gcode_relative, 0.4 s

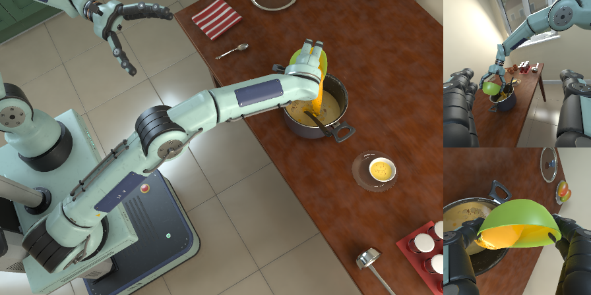R 895 -87 229, 43 49 -76, 65 42 64, 116, tips 0 -68 177, 15 67 179, -15 74 178. L 511 120 434, 44 -89 -7, -87 -41 -25, 152, tips 0 92 177, 15 -91 178, -15 -91 178. Camera 465 -593 1233, 7 38 -92, 86 -49 -13

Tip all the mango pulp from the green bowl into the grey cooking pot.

T1 G91 G1 X3.2 Y-10.7 Z0.6 A9.7 B0.7 C-2.3 S101.6
